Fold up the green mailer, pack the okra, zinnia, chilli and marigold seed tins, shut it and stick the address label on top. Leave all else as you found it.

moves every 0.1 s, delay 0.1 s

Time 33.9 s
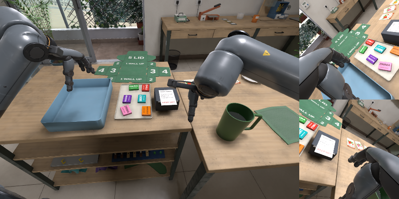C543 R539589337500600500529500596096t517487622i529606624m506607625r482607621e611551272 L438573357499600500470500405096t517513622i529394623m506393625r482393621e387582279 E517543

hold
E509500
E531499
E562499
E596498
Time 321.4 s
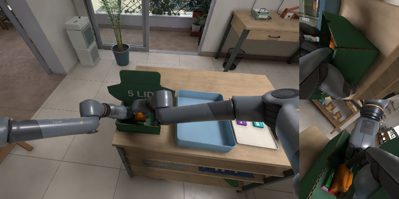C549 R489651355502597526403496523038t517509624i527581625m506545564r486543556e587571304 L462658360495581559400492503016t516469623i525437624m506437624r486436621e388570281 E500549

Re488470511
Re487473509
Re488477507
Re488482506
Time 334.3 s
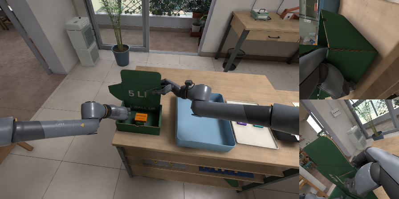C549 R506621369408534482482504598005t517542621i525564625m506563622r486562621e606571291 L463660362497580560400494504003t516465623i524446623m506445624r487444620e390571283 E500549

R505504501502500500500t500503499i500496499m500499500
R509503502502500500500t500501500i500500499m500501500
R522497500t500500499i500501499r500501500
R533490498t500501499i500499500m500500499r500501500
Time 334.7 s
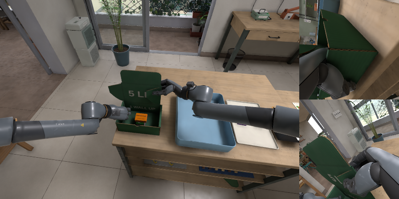C549 R508621368408535483483501598007t517541622i525565624m506563622r486562621e607572289 L463660361497580560400494504003t516465623i524446623m506445624r487444620e390571283 E500549

R538487497t500501499i500500501m500501500
R535489493502499499500t500499499i500502500m500502500r500503500
R524501480510497492500t500498500i500502500m500501501
R513513465519494485500t500489503i500497500m500502503r500501500
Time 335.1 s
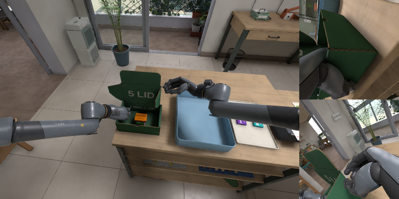C549 R524617363410541485481495598009t517540621i525567624m506565622r486564621e616562281 L463660361497580560400494504003t516465623i524446623m506445624r487444620e389571283 E500549

R507519457523493482500m500499502r500499500
R505521455524494482500t500495502i500495500m500498501r500496500
R505523453524494482500i500496500m500496500
R505521457523494483500m500496500
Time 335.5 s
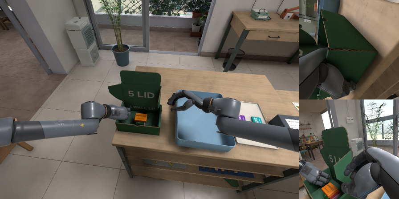C549 R527626344426567497467468589014t517532623i525562625m506563624r486562621e624570262 L463660362497580560400494504003t516465623i524446623m506445624r487444620e389571283 E500549

R503514474514496489500t501505499i500497499m500499500
R501506492505498496500t500501500i500499500m500499500
Rt500503499i500498499
Rt501507498i500495499m500498500
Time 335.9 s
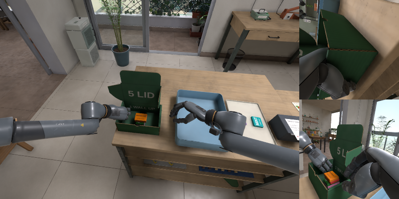C549 R529629336433574504460460583009t517535623i525560624m506561624r486561621e625573253 L463660361497580560400494504003t516465623i524446623m506445624r487444620e389571283 E500549

Rt500499500i500499500m500501500
R500502502499500500500t500503500i500499500m500499500
Rt499495502i500504501 L498510500t502483494i499508497m500504498r500502499
L498506500499500501500t500499500i500501500m500501500r500501500
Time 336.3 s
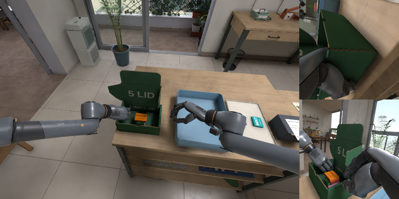C549 R529629336433574503460461583005t517537623i524558624m506561624r486561621e625573254 L463660361497580560400494504004t516465623i524446623m506444624r487444620e389571283 E500549

L498501500499501501500t500501500i500499500m500499500r500499500
Rt500498500 L498496500499501501500t500501500i500498500m500498500r500498500
L499491500500501501500i500500499m500500499r500499500
L500487500501502500500i500500499m500499500r500499500
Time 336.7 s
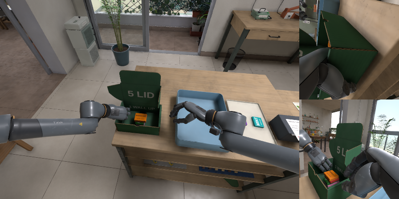C549 R529629336433574503460461583010t517534624i525560625m506560624r486561621e625573252 L463659360498581559400493506008t516468623i524443624m506443624r486442621e389567283 E500549

L500482499498502499500t500505500i501494500m500494500r499493500
R500500500 L501474498494503498500t501512500i501486501m500487501r499488500
L500468498491503498500t501505500i501493501m500496500r500495500
L497466499489502497500t501505500i501493501m500494501r499494500e523431522
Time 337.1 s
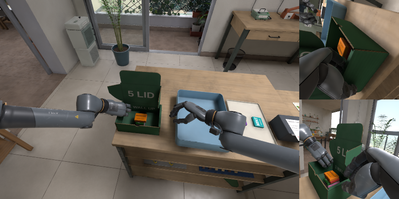C549 R529629336433574503460461583010t517534623i525560625m506560624r486561621e625573253 L463650360502583555401496510023t516474623i525435624m506435624r486434621e390557287 E500549

Rt500501500i500499500m500499500r500499500 L494466499488502497500t501500500i500498500m500498500e527437517
R494500498504498494500t500503499 L488474499486497492500t500506500i501493500m500491500r499492500e517459507
R486501496508496487500t500501500r500498500 L481484500484490487500t500500501i500499500m500498500r500498500e501487497
R480501496511495483500t500503499i500499499 L476492501482486483500t500505500i501495500m500494500r500495500e490506492
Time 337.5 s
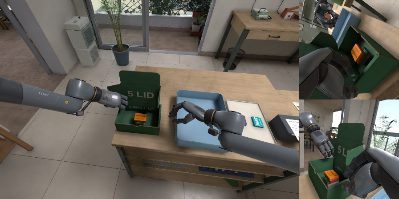C549 R527630336437578505456460581008t517535623i525560625m506559624r486560621e624573253 L459638359509592539401507507032t517478623i526429624m506429624r485429621e397533293 E500549

R479502495511494482500t500499500i500499500r500498500 L475497501482485482500t500501500i500498500m500498500r500499500e486515490
R481502495511494483500t500501500i500499500 L475497502482485482500t500507500i501493500m500493500r499494500e485521490
R482502495511495483500t501507498i500496499m500498499r500498500 L476497501482485482500t500501500i500499500m500499500r500499500e484524488
R482502495511495483500t500501500i500498500m500498500 L476497501482485482500t500506500i500495500m500495500r499494500e485524487
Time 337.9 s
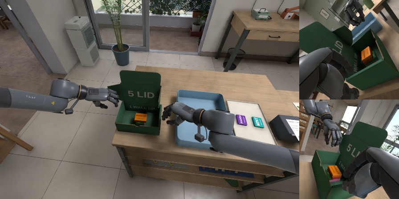C549 R520631334458590514440461570007t517536623i525559624m506559624r486558621e623575257 L450636359528594518407531480040t517482624i526425624m506424625r485425621e393537288 E500549

R481502495511494482500t501505499i500497499r500496500 L475498501483485482500t500501500i500499500m500499500r500499500e487523487
R481502495511494483500t500496502i500502501m500501501r500498500 L475498501483485482500t500505500i500495500m500495500r500495500e491520491
R481503495511494483500t500501501i500497500m500496500r500495500 L476498501483485482500t500501500i500499500m500499500r500499500
R480503496511494483500i500498501m500496500 L479498503483486482500t500504500i500496500m500496500r500496500
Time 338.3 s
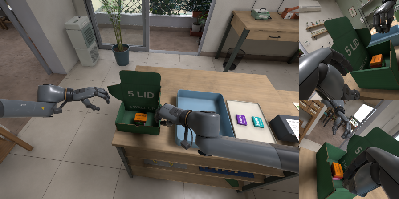C549 R513632332481594527425468558002t517538623i524557624m506558624r487555621e620578265 L440634359550587503425545451047t517485624i526422625m506421625r485421621e388547283 E500549

R480504498511495483500t500504500i500496500m500495500 L482498507483485482500t500501500i500499500m500499500r500499500
R477506505507496485500i500497500m500498500e476508533 L491497522481484485500t500506500i501495500m500495500r500495500
R474507513501498487500t501509497i500495498m500498499 L502497538479483489500t500501500i500499500m500499500r500499500
R471508519498499488500t502520492i499489495m500495497 L511496549477482491500t500506500i501494500m500494500r499494500
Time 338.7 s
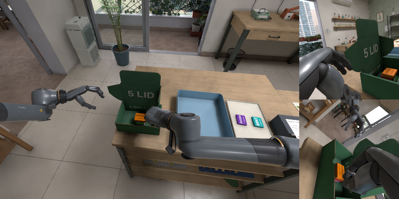C549 R504634334501592538415480549000t517540624i524553625m506553624r487552621e611583277 L435632365570572495451543424054t517488624i527418625m506418625r484418621e388552285 E500549

R471509521498499489500t503526487i499485493m500492496 L514497552477482492500t500501500i500499500m500499500r500499500
R470509522499499490500t502517493i499490496m500495498 L516496553477482492500t500507500i501494500m500494500r499494500
R471508521499499490500t502508497i500494498m500498500 L515497550478482492500i500495500m500495500r500495500
R479505514499500493500t501498500i500499500m500501501 L510498535485487495500
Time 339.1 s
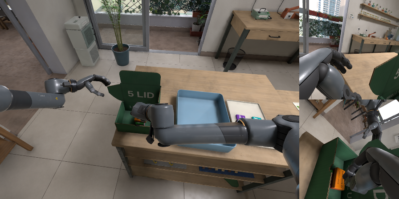C549 R492638343516592536413496549000t516545622i524553624m506551624r487552621e595584293 L441631386580559492477517404063t516493624i527414625m506414625r484414621e398557295 E500549

Ri500499500 L504500515494494498500
R500500500500500500500t500499500
R501499498
hold
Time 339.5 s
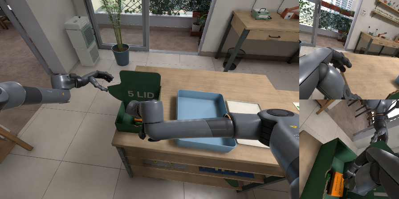C549 R488639345520591535413500548000t516542622i524553625m506552624r487552621e587584298 L442630393583555493486509401069t516496624i527411625m506410625r484410621e404559299 E500549

hold
L500501501
hold
Rt501502500i500498499
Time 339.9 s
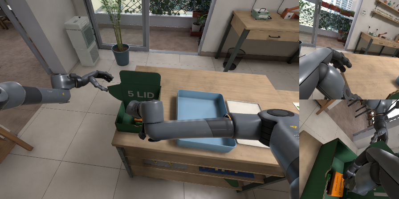C549 R488639345520591535413500548000t516542623i524553625m506552624r487552621e587584297 L442630393583556493486509401069t516496624i527411625m506410625r484410621e404559299 E500549

hold
hold
R505513516500499500500 L499501499500499500500
R509525528 L498501498
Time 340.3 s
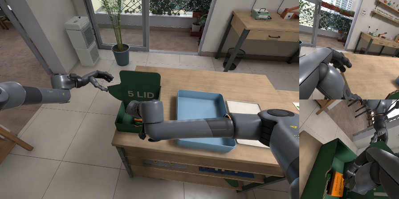C549 R488639346519591536412500548000t517542623i524553624m506552624r487552621e587584298 L442630393583556493486509401069t516496624i527411625m506410625r484410621e404559299 E500549

R507526522 L498501498
R502518508
R500514501
R501515499e498504499 L501500499t500502500i500499500m500499500r500499500
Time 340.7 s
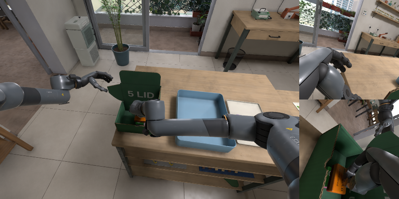C549 R490648354519591536412499547000t516541623i524551624m506552624r487552621e586587297 L442631392583556494487509401069t516496624i527411625m506410625r484410621e403559299 E500549

R502515499t501503499 L511502500497499499500
R503515499t501503499i500502501 L522505501495499497500t500502500i500498500m500498500r500498500
L527506500494499496500i500498500r500498500
L524505498494498496500t501502500i500497500m500498500r500497500
